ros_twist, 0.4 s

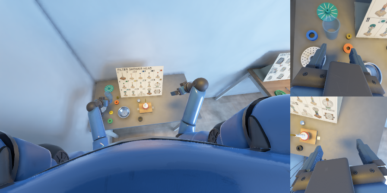R 458 -299 275, 41 15 -90, 34 -94 0, 94. L 531 277 115, 61 -13 -78, -20 -98 1, 65. Base. Camera 96 -8 905, 48 -6 -88, -12 -99 0

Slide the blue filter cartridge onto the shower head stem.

right_twist: {linear: {x: 0.000, y: 0.000, z: 0.000}, angular: {x: 0.00, y: 0.00, z: 0.00}}
right_gripper: {position: 0.094}
left_twist: {linear: {x: 0.141, y: 0.197, z: -0.060}, angular: {x: 0.02, y: 0.03, z: 0.38}}
left_gripper: {position: 0.065}
cmd_vel: {linear: {x: 0.000, y: 0.000}, angular: {z: 0.000}}
